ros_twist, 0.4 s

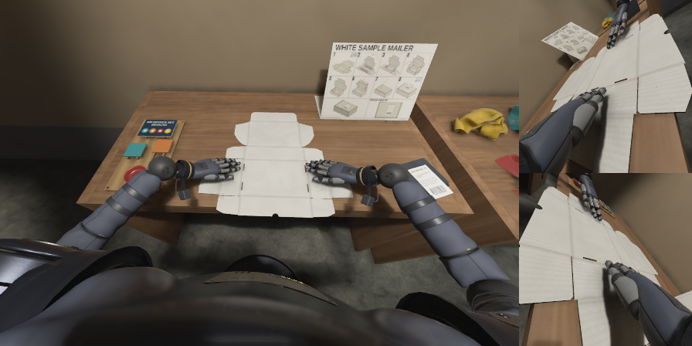R 479 -210 -27, 8 11 -99, 49 86 13, 31, tips 55 104 75, 27 145 96, 2 155 99, -18 146 97, -40 121 87. L 432 222 -27, 9 -9 -99, -64 76 -13, 32, tips 56 -104 75, 27 -145 96, 5 -157 97, -18 -146 96, -39 -120 89. Base. Head 8 57. Camera 117 8 570, 54 8 -84, 14 -99 0

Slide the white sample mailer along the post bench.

right_twist: {linear: {x: -0.012, y: 0.122, z: 0.002}, angular: {x: 0.00, y: 0.00, z: 0.00}}
right_gripper: {position: 0.016}
right_thumb: {thumb_x: 0.000, thumb_y: 0.000, thumb_z: 0.000}
right_index: {index_x: 0.000, index_y: 0.000, index_z: 0.000}
right_middle: {middle_x: 0.005, middle_y: 0.004, middle_z: -0.002}
right_ring: {ring_x: 0.002, ring_y: -0.003, ring_z: 0.001}
right_little: {little_x: 0.000, little_y: 0.000, little_z: 0.000}
left_twist: {linear: {x: -0.010, y: 0.119, z: 0.000}, angular: {x: 0.00, y: 0.00, z: 0.00}}
left_gripper: {position: 0.017}
left_thumb: {thumb_x: 0.000, thumb_y: 0.000, thumb_z: 0.000}
left_index: {index_x: -0.001, index_y: -0.011, index_z: -0.016}
left_middle: {middle_x: -0.001, middle_y: 0.006, middle_z: 0.006}
left_ring: {ring_x: -0.001, ring_y: 0.001, ring_z: 0.003}
left_little: {little_x: 0.000, little_y: 0.000, little_z: 0.000}
cmd_vel: {linear: {x: 0.000, y: 0.000}, angular: {z: 0.000}}
head: {pan: 0.00, tilt: 0.00}
